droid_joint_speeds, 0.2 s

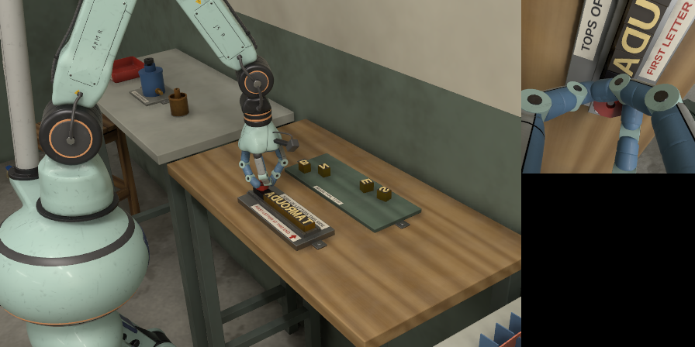R joints 19 14 129 6 29 167, 330 -118 52, 0 0 -100, -98 19 0, 19, tips 0 -16 146, 8 -12 137, 10 19 136. Torso joints 269. Base. Camera -289 -1203 756, 43 76 -48, 85 -53 -8

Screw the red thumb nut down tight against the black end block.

[0.00, -0.01, 0.01, 0.00, 0.00, 0.00, 0.80, 0.000, 0.018, -0.007, -0.017, -0.006, -0.008, 0.015, -0.007, -0.004, 0.000, 0.000, 0.000, 0.00]
